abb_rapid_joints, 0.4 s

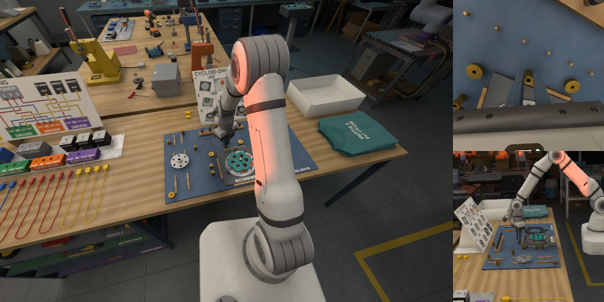R joints -9 37 108 0 35 -28, 566 80 47, 0 0 -100, 61 -80 0, 15. Torso joints 544. Base. Head -6 52. Camera -1 142 708, 61 -7 -79, -11 -99 0
MoveAbsJ [-8.9,36.6,108.5,0.1,34.9,-28.5], vmax, fine, tool0;
g_MoveTo 14.8;
Set_torso [543.6];
Set_base [0.0,0.0,0.0];
Set_head [-6.4,51.9];

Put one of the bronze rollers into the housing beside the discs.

MoveAbsJ [-7.4,29.5,110.7,0.1,39.7,-30.1], vmax, fine, tool0;
g_MoveTo 0.0;
Set_base [-0.1,0.0,0.0];
